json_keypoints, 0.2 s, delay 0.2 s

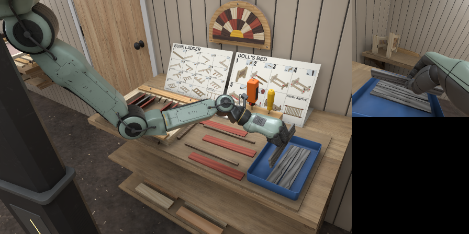R 435 -633 955, 23 -46 -86, -35 -86 36, 0, tips 20 45 148, 22 67 149, 8 54 76, -14 52 67. Camera -413 -659 1642, 73 40 -56, 41 -91 -12
{"arm": {"points": [407.0, -578.2, 1058.3, 438.3, -624.4, 951.6, 431.4, -641.7, 958.9], "thumb": [20.1, 44.6, 148.0], "index": [22.3, 66.7, 149.3], "middle": [7.9, 54.0, 76.2], "ring": [-14.2, 51.6, 67.4]}}

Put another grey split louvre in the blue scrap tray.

{"arm": {"points": [391.5, -633.1, 1033.5, 421.6, -687.1, 930.1, 414.6, -703.7, 938.7], "thumb": [22.6, 56.6, 144.0], "index": [23.7, 57.6, 146.1], "middle": [7.8, 54.1, 76.2], "ring": [-14.3, 51.7, 67.4]}}
